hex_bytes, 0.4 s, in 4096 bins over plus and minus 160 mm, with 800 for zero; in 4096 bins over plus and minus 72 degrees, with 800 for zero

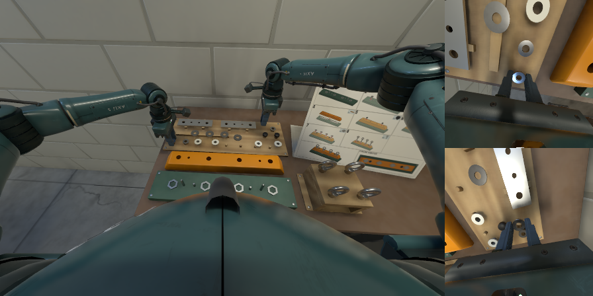R 177 427 485, 0 100 0, 10 0 100, 25. L -209 467 407, 0 100 0, -6 0 -100, 25. Base. Head 0 52. Camera 1333, 0 79 62, 100 0 0

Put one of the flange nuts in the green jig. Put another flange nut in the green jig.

9393DD74F8057FC8D8D9C800800800800800800DA0800800800800800
